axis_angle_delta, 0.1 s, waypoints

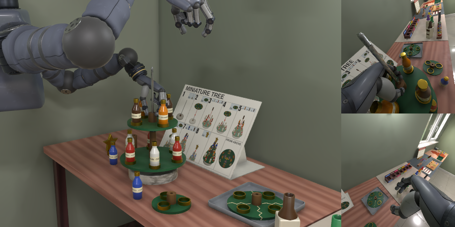R 477 -337 1333, 31 29 -90, 69 -72 0, 43, tips 14 18 124, 24 75 125, 6 76 125, -10 40 66, -22 39 60. L 505 74 1017, -15 -25 -96, -86 52 0, 21, tips 15 -28 124, 25 -64 125, 6 -64 125, -10 -43 55, -22 -42 51. Base. Camera 34 -1324 1409, 35 90 -26, 93 -36 0

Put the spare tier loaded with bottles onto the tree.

right position: -0.1 0.0 0.0; gripper: 4.2; thumb: 0.0 0.0 0.0; index: 0.0 0.0 0.0; middle: 0.0 0.0 0.0; ring: 0.0 0.0 -0.1; little: 0.0 0.0 0.0
left position: -0.1 -0.1 -2.3; rotation: -0.72 -0.63 -0.29 0.1; gripper: 0.6; thumb: 0.4 -2.6 -0.9; index: -0.3 1.5 -0.5; middle: 0.0 0.9 -0.3; ring: 0.0 0.0 0.0; little: 0.1 0.1 0.1
base: 0.0 0.0 0.0
